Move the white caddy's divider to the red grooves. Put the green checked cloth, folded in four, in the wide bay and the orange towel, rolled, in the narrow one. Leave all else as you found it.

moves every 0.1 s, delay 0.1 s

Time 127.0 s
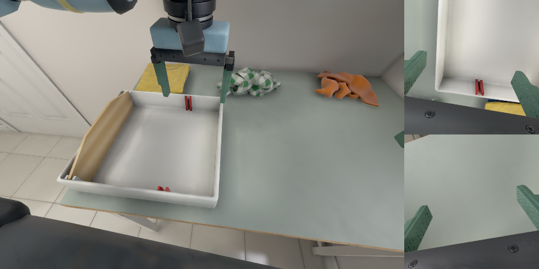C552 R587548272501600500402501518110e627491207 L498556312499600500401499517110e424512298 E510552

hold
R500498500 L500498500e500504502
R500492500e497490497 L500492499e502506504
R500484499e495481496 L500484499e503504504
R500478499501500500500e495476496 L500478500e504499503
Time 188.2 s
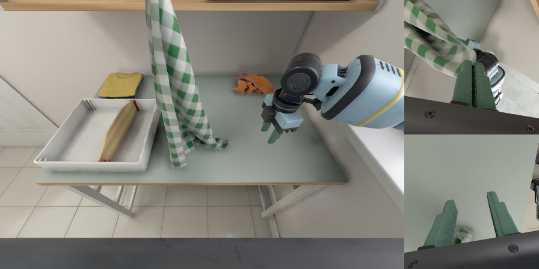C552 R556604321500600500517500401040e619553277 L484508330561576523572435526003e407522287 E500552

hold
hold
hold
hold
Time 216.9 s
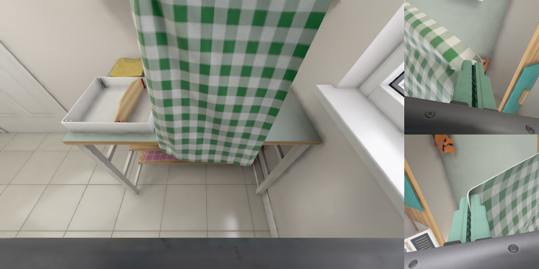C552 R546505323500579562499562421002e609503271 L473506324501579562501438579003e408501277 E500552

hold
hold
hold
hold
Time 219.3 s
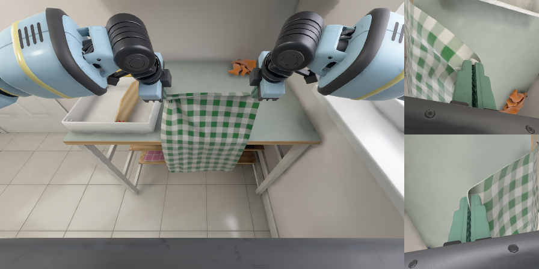C552 R545583348499588548500548412002e612541283 L472584348501587549500451587003e402541288 E500552

R503537533506500499500 L497536533505499501500
R504523519 L497522519504500501500
hold
hold
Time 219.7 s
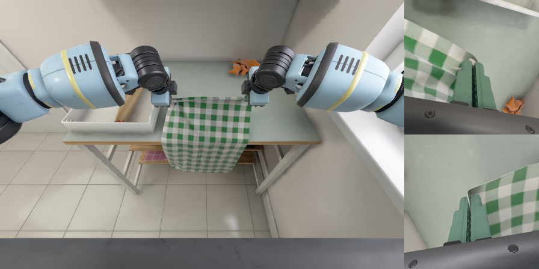C552 R545597360499584554500554416002e608548285 L472597360500584554501446584003e407548290 E500552

hold
hold
B502500500
B509500500
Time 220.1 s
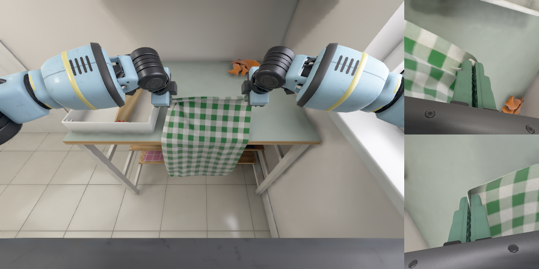C552 R545596361499584554500554416002e608548285 L472597361501584555501445584003e406548290 E500552

B521500500
B533501499
B544501499
B552501499
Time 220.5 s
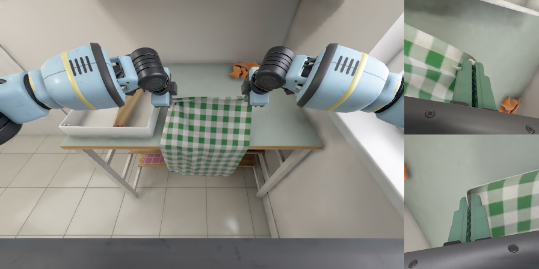C552 R545596361499584555500555416002e608549286 L472597361501583555501445583003e406548291 E500552

B558501499
L497503501 B562501499
B564501499
R503503501 B563500499
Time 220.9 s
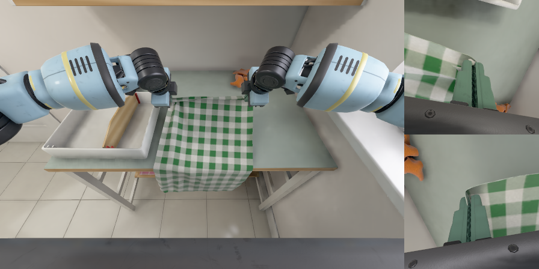C552 R545596361499584554500554416002e608548289 L472597361501584555501445584003e406548294 E500552

B559500499
B553501499
B545501499
B536501499
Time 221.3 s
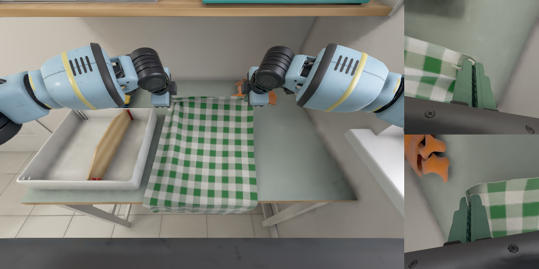C552 R544597360499584554500554416002e607548285 L472597361501584555501445584003e406548290 E500552

B525500499
B513500499
hold
hold
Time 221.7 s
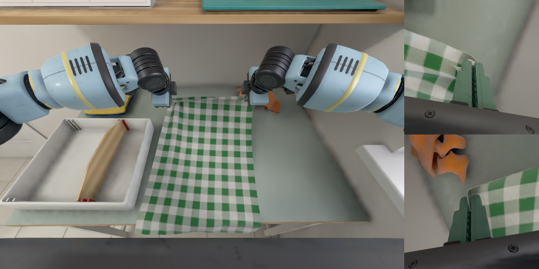C552 R545597360499584554500554416002e607548284 L472598361501584554501445584003e406548289 E500552

hold
hold
hold
hold
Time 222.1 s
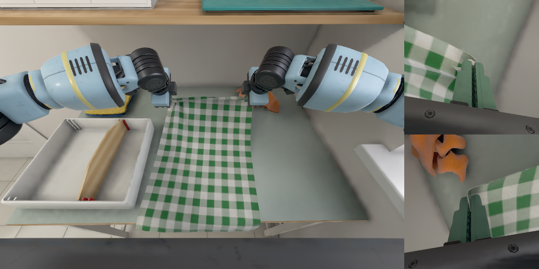C552 R545597361499584554500554416002e607548285 L472597361501584555501445584003e406548290 E500552

hold
R500500500500500500500 L500500500500500500500
hold
R501504505 L499503505
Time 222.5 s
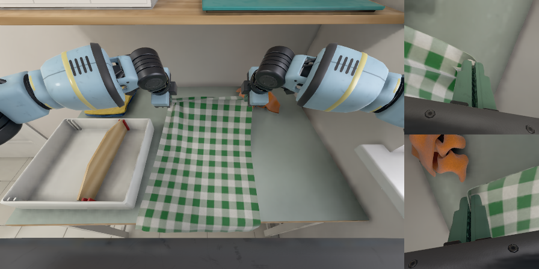C552 R544596361498584554500554416002e607548285 L472597361501584555501445584003e406548290 E500552

R502511521 L497511520500499501500
R502518535500500499500 L495518534
R501521541 L494522540499498500500
R502518537 L494518535
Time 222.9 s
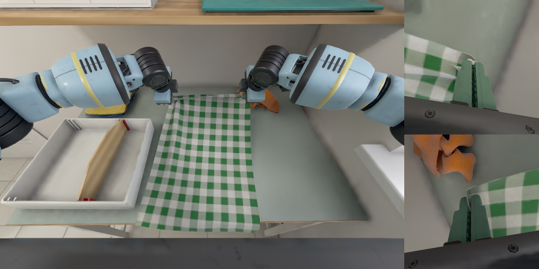C552 R544600369498584554500554416002e602551288 L472600369501584555501445584003e411550292 E500552

R503511520501501498500 L495511519
L496504505501499501500
R504502500
hold
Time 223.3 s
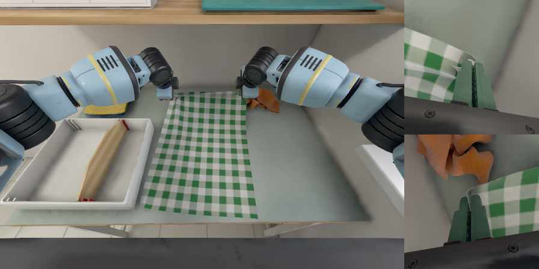C552 R543604379499584555501555416002e595553291 L471605378501584554500446584003e417553293 E500552

hold
hold
R504501498 L497501498
R504493487498501499500 L497493487498499501500
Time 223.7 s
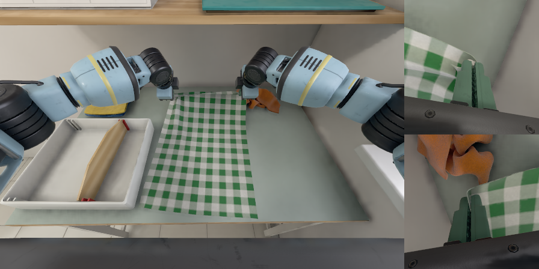C552 R543604379499584555501555416002e595553291 L471605378501584555500445584003e417553293 E500552

R503484476496501499500e515487495 L498484476496499501500e487487497
R504480470495501499500e517484494 L498480470495499502500e485484496
R503480469494501499500 L498481468495499502500e485486495
R503481470494501499500 L498481469494499501500
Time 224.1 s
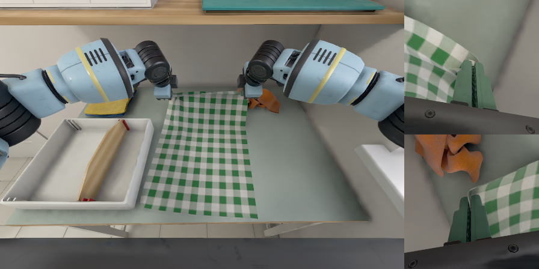C552 R544596368499586550500550414002e602547289 L471597368500586550500450586003e411547292 E500552

R503482472495500499500 L499481472495499501500
R503490482 L499490482497499501500
R503497494498501499500 L498498493498499501500
hold
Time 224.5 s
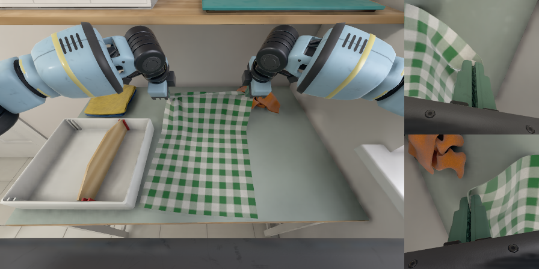C552 R544590359499589546501546411002e605544287 L471590359499589546500454589003e408544291 E500552

hold
hold
B497500500
B486500501
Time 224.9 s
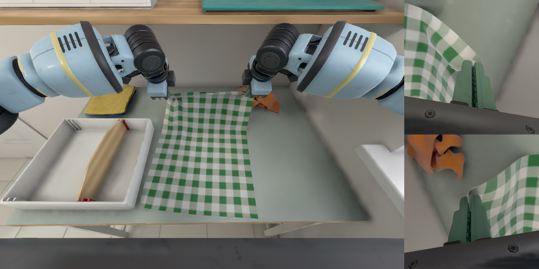C552 R544590359499589545500545411002e605544287 L471590358499589545500455589003e408544291 E500552

B471499502
B458499503
B451499503
B451499503
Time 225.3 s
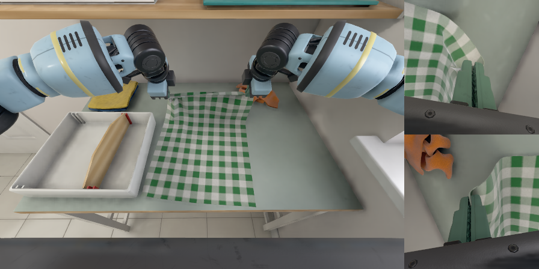C552 R544590359499589545500545411002e605544286 L471591358499589545499455589003e408544290 E500552

B459499503
B472500502
hold
R502505503
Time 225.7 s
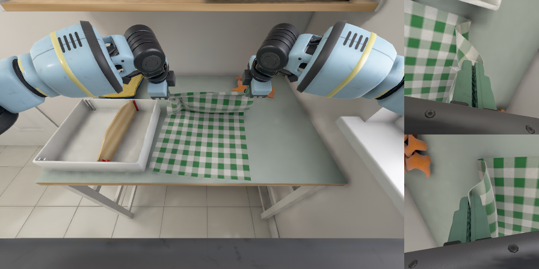C552 R544589359499589546500546411002e605544288 L471590359499589546500454589003e408544292 E500552

hold
hold
hold
hold
